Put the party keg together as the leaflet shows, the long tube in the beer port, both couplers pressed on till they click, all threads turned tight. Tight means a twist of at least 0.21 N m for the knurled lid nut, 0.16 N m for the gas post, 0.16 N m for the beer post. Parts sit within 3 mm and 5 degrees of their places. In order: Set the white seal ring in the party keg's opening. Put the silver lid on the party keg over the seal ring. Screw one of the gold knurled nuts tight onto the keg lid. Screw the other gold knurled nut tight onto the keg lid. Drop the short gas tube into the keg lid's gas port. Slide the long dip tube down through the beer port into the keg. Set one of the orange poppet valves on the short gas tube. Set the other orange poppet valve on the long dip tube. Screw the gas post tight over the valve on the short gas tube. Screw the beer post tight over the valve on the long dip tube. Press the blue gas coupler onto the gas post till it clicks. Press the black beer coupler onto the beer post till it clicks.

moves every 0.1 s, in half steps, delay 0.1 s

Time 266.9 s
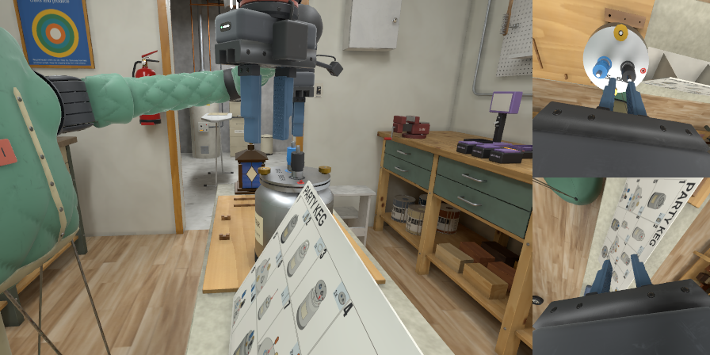C516 R500513337499600500576500565034e437420234 L517522417500600500504500400020e467492529

L479484602500500500507e430512560
L477486609e423514561
L477488612501500501509e419514560
L479486614e416516557
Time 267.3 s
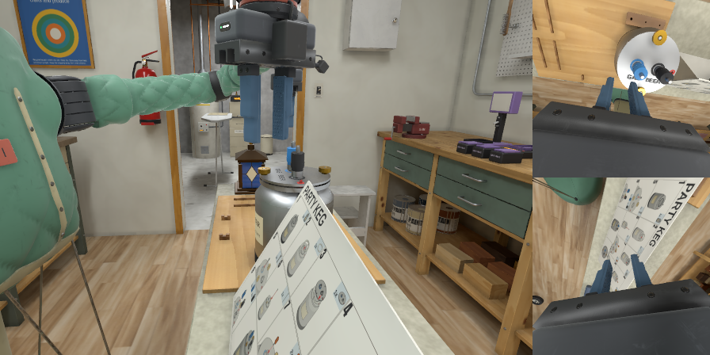C516 R500513337499600500576500565034e437420234 L513520440500600500504500400033e451493543

L479486611500500500505e417518551
L477484612e417516545
L477484612501500501506e420514540
L477484612e420510534
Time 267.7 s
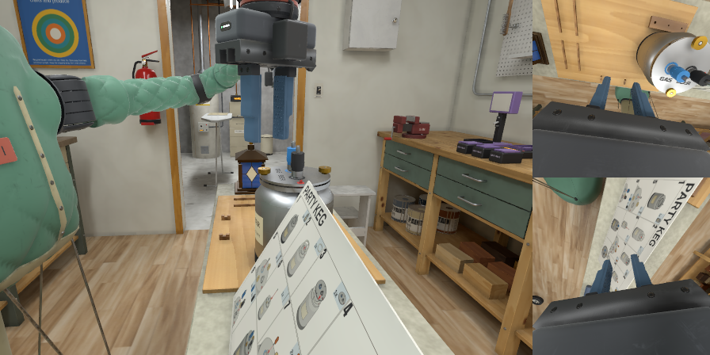C516 R500513337499600500576500565034e437420234 L509517466500600499504499400044e431496555

L479484608501500499505
L481486598
L483486591
L485490573
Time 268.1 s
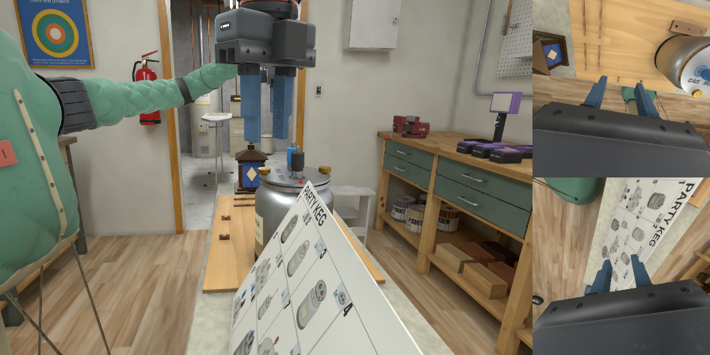C516 R500513337499600500576500565034e436421234 L506514490501600499504499400049e412499563

L487490555
L491492535
L495494521
L497496508
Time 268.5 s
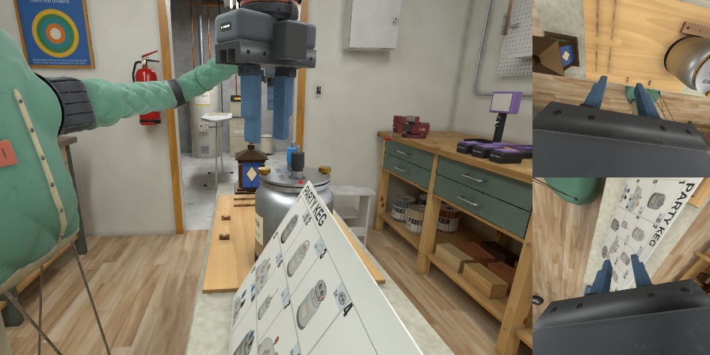C516 R500513337499600500576500565034e437421234 L504513501500600499504499400049e404501565

hold
L497496497
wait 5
L496496496
hold
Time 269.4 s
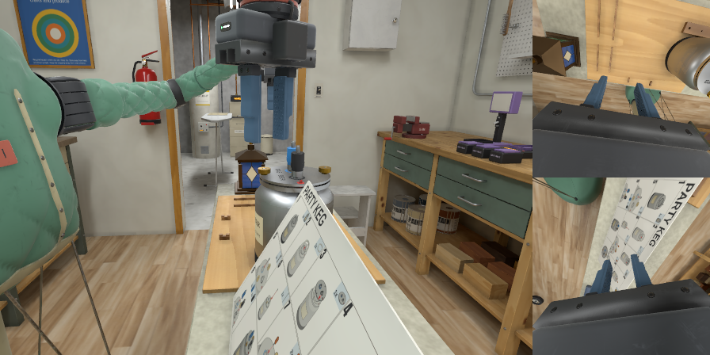C516 R500513337499600500576500565034e437421234 L504513502500600500504500400049e403501566

hold
L499496499
hold
hold
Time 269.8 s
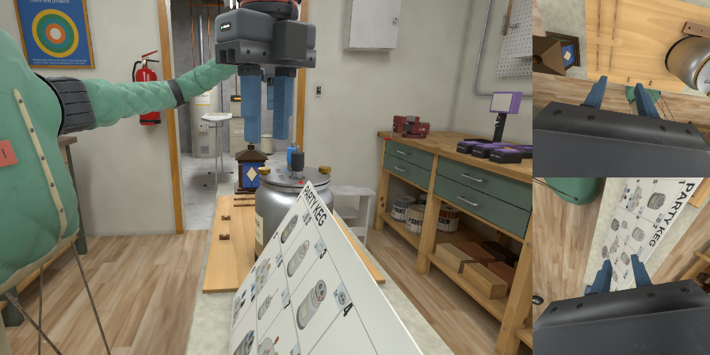C516 R500513337499600500576500565034e437421234 L503513502500600500504500400049e403501566

hold
hold
hold
hold
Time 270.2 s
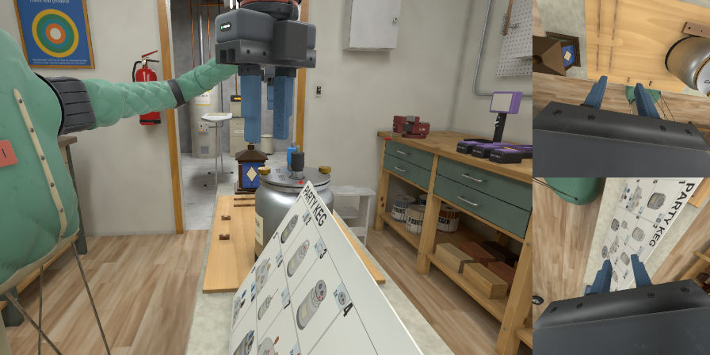C516 R500513337499600500576500565034e437421234 L504513502500600500504500400049e403501566

done
